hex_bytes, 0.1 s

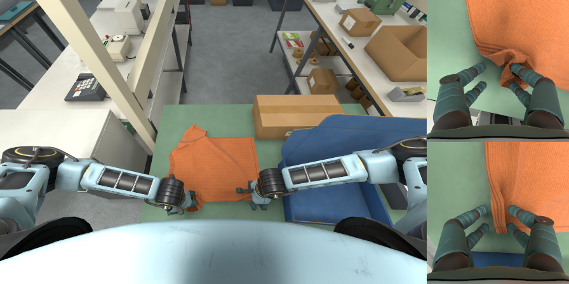R 170 671 124, 0 100 0, -1 0 100, 33, tips 19 -24 131, 19 24 131, -19 25 131, -19 -24 131. L -120 666 94, 0 100 0, 94 0 34, 41, tips 19 29 131, 19 -28 131, -19 -29 131, -19 28 131. Base. Head 0 60. Camera 695, 0 87 50, 100 0 0

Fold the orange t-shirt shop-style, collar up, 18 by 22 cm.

8057F57FC80180080CB73800800800800800800800800800800800800800800800800800800A32800800800800800800800800800800800800800800800800800
